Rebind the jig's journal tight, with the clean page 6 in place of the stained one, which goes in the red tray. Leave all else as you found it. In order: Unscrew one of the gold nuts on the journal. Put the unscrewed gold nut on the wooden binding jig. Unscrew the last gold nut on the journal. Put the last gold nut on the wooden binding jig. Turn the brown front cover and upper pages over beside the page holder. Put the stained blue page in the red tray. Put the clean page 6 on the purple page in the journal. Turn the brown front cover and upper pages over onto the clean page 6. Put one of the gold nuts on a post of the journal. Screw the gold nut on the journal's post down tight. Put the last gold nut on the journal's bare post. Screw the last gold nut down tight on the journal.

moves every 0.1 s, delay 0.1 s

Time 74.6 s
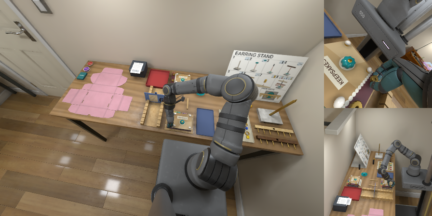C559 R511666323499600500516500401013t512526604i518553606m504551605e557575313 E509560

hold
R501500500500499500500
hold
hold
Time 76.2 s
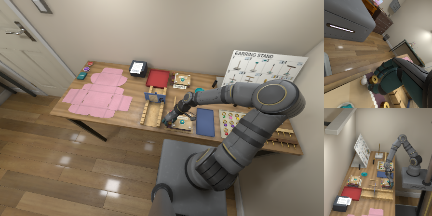C559 R511666323500600500401500487027t512519605i518559606m504559605e575562293 E509560

R501500500500508500500
hold
hold
Rt500504500i500498500m500497500
Rt500506500i500496500m500495500
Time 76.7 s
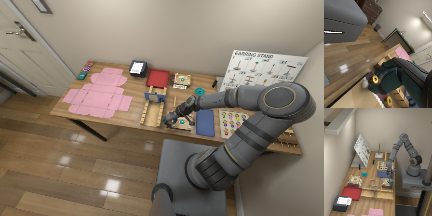C559 R511666323500600500400500494026t512520605i517559605m504559605e576561292 E509560

hold
Rt500505500i500496500m500495500
Rt500500499i500496500m500495500
Ri500496500m500495500
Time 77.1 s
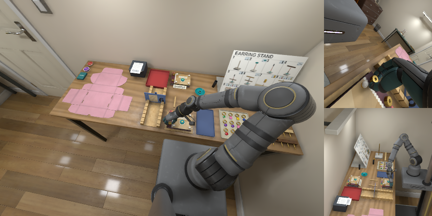C559 R511666323500600500400500494017t512524605i517555605m504553605e576561292 E509560

Rt500502499i500501500m500499500
Rt501509498i500498499m500499499
Rt502514497i500495498m500498498
Rt502517495i500491497m500496498
R500500500500496500500
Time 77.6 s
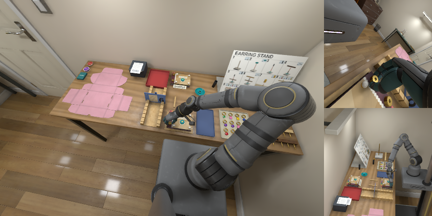C559 R511666323500600500400500494015t512525604i518554605m504552605e576561292 E509560

R499499500500475500500m500495498
R499499500500451500500t501512496i499493498m500496498
R500499500500432500500t501509498i499494499m500497499e481522537
R501500500500425500500t500511497
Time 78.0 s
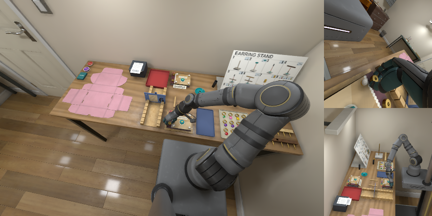C559 R511666323500600500404500471013t513526604i518554605m503551605e575564295 E509560

R501499500500423500500t500513497i500492498m500497499
R501500500500424500500t500514495i500491497m501496498
R501500500500424500500
R501500500500429499500m501495498
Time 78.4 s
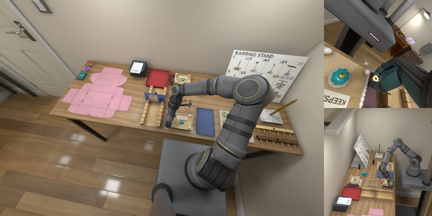C559 R511666323499600500463500407013t513527604i518554605m503552605e566571308 E509560

R501499500500449499500t501514496
Rt501511497i499493498m500496499
R501499500500492500500t501509498i499494499m500497499
Ri499494498
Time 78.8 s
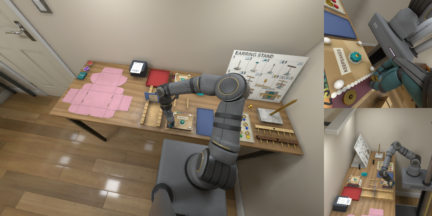C559 R511666323500600499528500404013t512527604i518554605m504552605e556575314 E509560

hold
R501500500500501500500t500507498i500495499m500497499
R501500500500503500500t500502500i500498500m500499500
R501500500500509500500t500499500i500501500m500501500
R501500500500529500500t500499500i500501500m500502500
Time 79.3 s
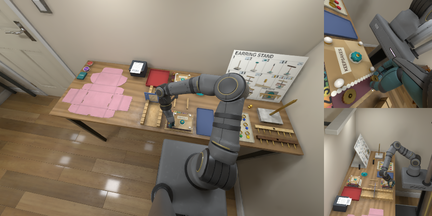C559 R511666323500600499528500404014t513526605i518555605m503552605e556575314 E509560

R501500500500551500500t500498500i500502500m500502500
R501499500500567500500t500498500i500503500m500503500
R501499500500573500500t500495500i500505500m500505500
R500499500500574500500i500503500m500505500
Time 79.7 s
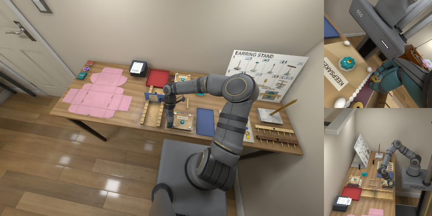C559 R511666323500600500471500404020t512523605i518557605m503555605e566571308 E509560

R500499500500574500500i500501500
R501499500500574501500
R501500500500570501500
R502500500500550501500
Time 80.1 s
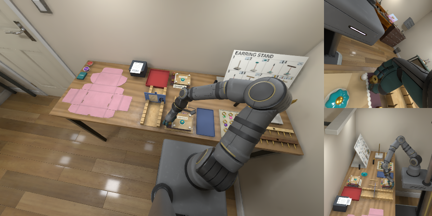C559 R511666323500600500413500451027t512519605i518559605m503559605e573565298 E509560

R502500500500526500500
R501500501500508500500
hold
hold
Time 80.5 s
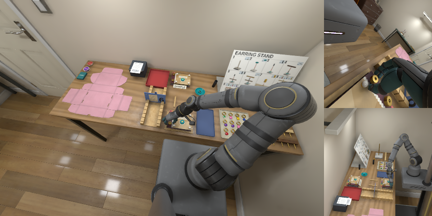C559 R511666323500600500400500494027t512519605i518559605m503559605e576561291 E509560

Rt501505500i500497500m500497500
Rt501507500i500495500m500495500
Ri500495500m500495500
Rt500506500i500494500m500494500
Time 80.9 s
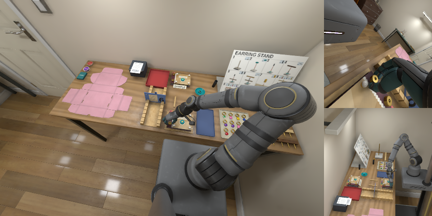C559 R511666323500600500400500494018t513524605i518555606m503555605e576561291 E509560

Rt500500499i500494500m500494500
Ri500499500m500494500
Rt500500499i500500499m500494499
Rt500507499i500495498m500499499
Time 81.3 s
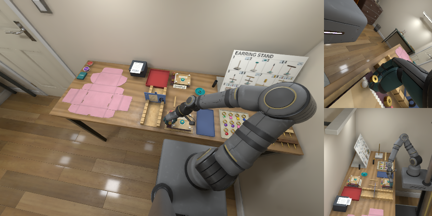C559 R511666323500600500400500493016t513523604i518554606m503550606e576561291 E509560

Rt501512498i499491498m500499499
Rt501514497i499490498
R501499500500496500500t501512497m501497499
R500499500500475500500m501497498
R500499500500451500500i500490497
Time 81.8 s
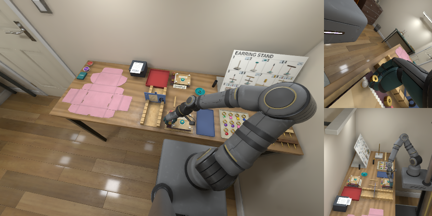C559 R511666323500600500400500493014t513526605i518554606m503550606e576561291 E509560

R500500500500432500500t501512496e482521539
R500500500500426500500t501513496i500490497
R501500500500424500500t502515495i499489496m500496498
R501499500500424500500t502516495i499488496
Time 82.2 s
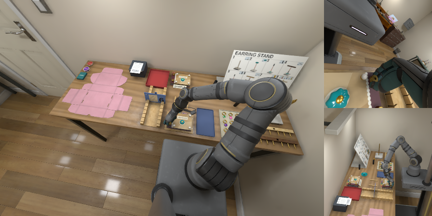C559 R511666323499600500426500433013t513525605i518553606m504550605e571568302 E509560

R501499500500424499500t502513496i499489496m500497499
R501499500500429499500t501511497i499490497
R501499500500450499500
R501499500500474500500
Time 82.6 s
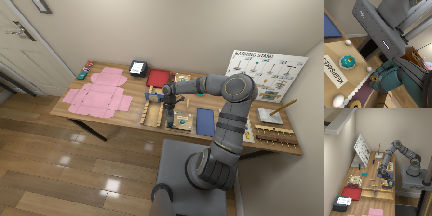C559 R511666323499600500506500400013t513526604i518553606m503550605e559574313 E509560

hold
hold
hold
R501500500500503500500t501506499i500495499m500499500
